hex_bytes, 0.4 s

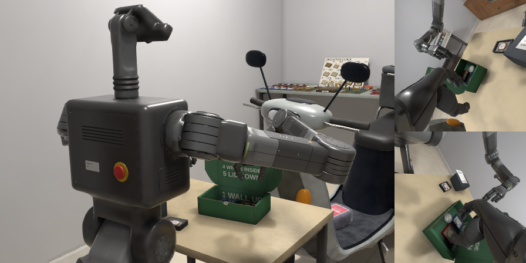R 156 470 1384, -3 98 20, -98 -7 21, 44, tips 15 17 125, 23 76 125, 7 76 125, -10 40 66, -22 39 60. L -60 472 1587, 38 92 7, -58 17 80, 49, tips 15 -15 124, 23 -79 126, 6 -78 126, -10 -41 66, -21 -39 60. Base. Camera 1407, -1 22 98, 100 4 0

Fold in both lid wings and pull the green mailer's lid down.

72534F70B66559140DB508018377FB8007DF8018007DF8018008008008008008006538387D5A2C739BD1AFD8007C780180284880180084A801800800800800800800800800800
